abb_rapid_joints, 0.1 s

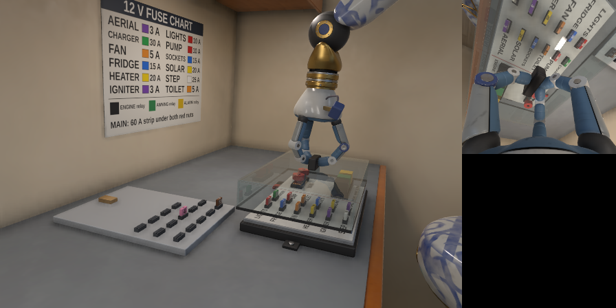R joints -7 12 4 118 1 48 -5, 438 77 98, 3 3 -100, 97 26 4, 10, tips 0 -21 133, 4 6 133, -8 6 132. Torso joints 504. Base. Camera 147 697 254, 61 -76 -21, -77 -63 5
MoveAbsJ [-7.2,11.6,3.6,117.8,1.0,48.4,-4.7], vmax, fine, tool0;
g_MoveTo 9.6;
Set_thumb [0.0,-21.2,132.6];
Set_index [4.4,6.0,132.8];
Set_middle [-7.6,6.2,131.5];
Set_torso [504.4];
Set_base [0.0,0.0,0.0];

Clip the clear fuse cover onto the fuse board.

MoveAbsJ [-7.4,11.8,3.7,118.3,0.5,48.2,-4.7], vmax, fine, tool0;
g_MoveTo 0.0;
Set_thumb [0.0,-6.1,123.5];
Set_index [-9.5,-7.8,118.3];
Set_middle [5.8,-3.1,118.5];
